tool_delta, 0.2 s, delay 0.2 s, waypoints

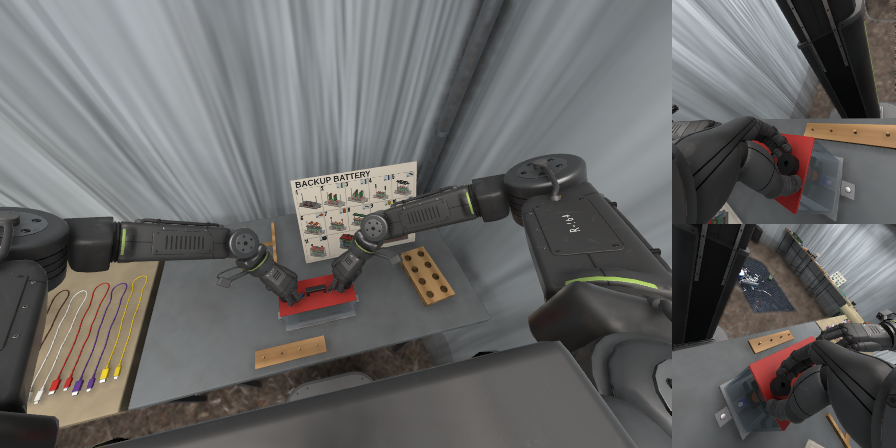R 32 610 258, 2 100 1, -80 2 -60, 30, tips 12 18 104, 20 61 106, 5 60 105, -8 34 54, -18 33 47. L -136 610 220, -1 100 1, -89 -1 47, 29, tips 12 -18 105, 20 -60 105, 5 -60 105, -8 -33 54, -18 -33 49. Base. Camera 753, 0 80 61, 100 0 0

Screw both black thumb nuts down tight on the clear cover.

R500504498498499420499t500501500i500501500m500500500r500500501l501500503 L500503501500500423501t500500500i500501499m500500500r500500501l500500500 B500500501
